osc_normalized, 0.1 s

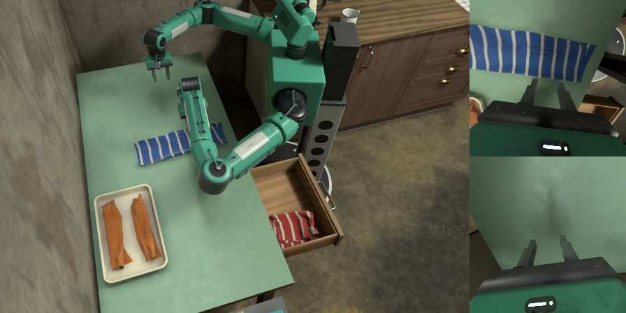R 622 -81 934, -1 -1 -100, 94 34 -1, 48. L 447 197 937, -1 -1 -100, -94 -33 1, 42. Base. Camera 278 1251 2139, 0 -60 -80, -100 -3 2

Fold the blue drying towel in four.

[0.000, 0.000, 0.000, 0.000, 0.000, 0.000, 0.12, -0.082, -0.054, -0.050, 0.000, 0.000, 0.000, 0.23, 0.000, 0.000, 0.000]
